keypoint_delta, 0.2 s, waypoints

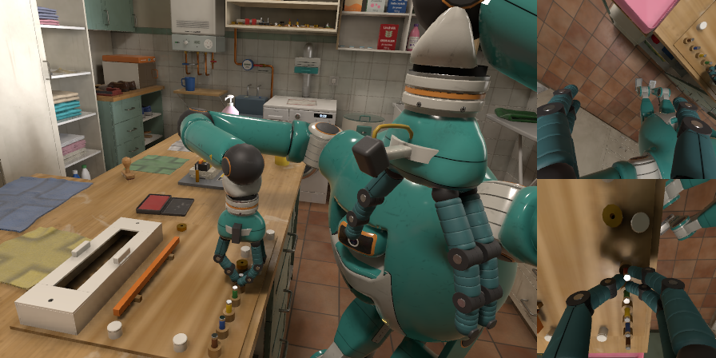R -36 436 584, -1 100 1, 99 1 -16, 1, tips 0 -10 145, 12 10 147, -12 5 145. L 140 193 288, 0 100 0, -46 0 89, 126, tips 0 75 145, 12 -74 147, -12 -74 147. Base. Camera 485, 2 36 93, 100 -5 0

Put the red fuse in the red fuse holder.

R496454504507499499498499500t500505498i500493498m500499499 L500500500500500500500500500 B499500500
